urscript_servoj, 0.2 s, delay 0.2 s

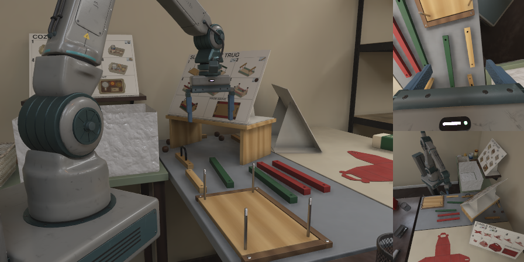R joints -3 17 -17 111 5 54 -54, 496 -87 210, 0 -1 -100, -61 79 -1, 110. Torso joints 606. Base. Camera -310 -475 350, 86 47 -20, 47 -88 -2
servoj([-0.0602, 0.2886, -0.2993, 1.9298, 0.0936, 0.9362, -0.9381])
rq_move(0)
set_torso([0.606])
set_base([0.000, 0.000, 0.0000])

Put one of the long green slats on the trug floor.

servoj([-0.0243, 0.4436, -0.2712, 1.8813, 0.1444, 0.8358, -0.9705])
rq_move(97)
set_base([0.000, 0.000, -0.0003])
